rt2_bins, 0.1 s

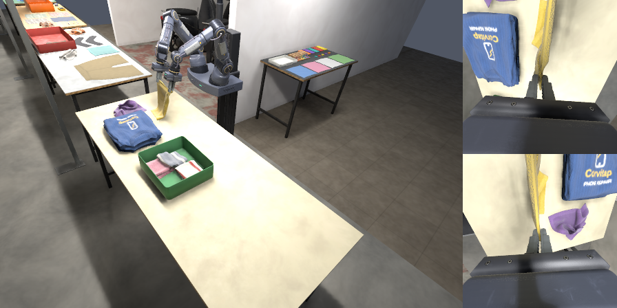R 531 38 234, 27 0 -96, 96 0 27, 4. L 532 221 236, 27 0 -96, -96 0 -27, 8. Base. Camera 1264 1683 1045, -52 -56 -64, -77 63 8

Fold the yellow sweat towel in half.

0 122 128 123 128 128 128 255 123 128 122 128 128 128 241 128 128 128
